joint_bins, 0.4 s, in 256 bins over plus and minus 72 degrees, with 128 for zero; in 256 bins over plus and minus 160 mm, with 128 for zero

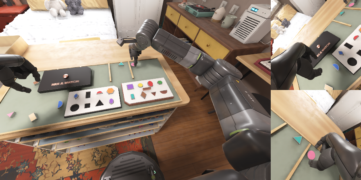R joints 88 31 -68 88 53 -79 45, 635 -125 46, 0 0 -100, 99 13 0, 27, tips 15 17 125, 15 76 126, 6 44 74, -10 40 66, -21 39 59. L joints 123 74 -90 125 86 -75 39, 443 266 144, -1 0 -100, -97 26 0, 19, tips 15 -23 124, 15 -71 126, 7 -43 74, -10 -40 66, -21 -39 59. Torso joints 184. Base. Camera 153 -16 417, 58 -16 -80, -22 -98 4

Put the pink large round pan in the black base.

128 128 128 128 128 128 128 73 128 128 128 128 128 128 128 128 128 128 128 128 128 128 128 121 145 133 100 145 130 73 52 128 128 128 128 128 128 128 128 128 128 128 128 128 128 128 128 128 128 128
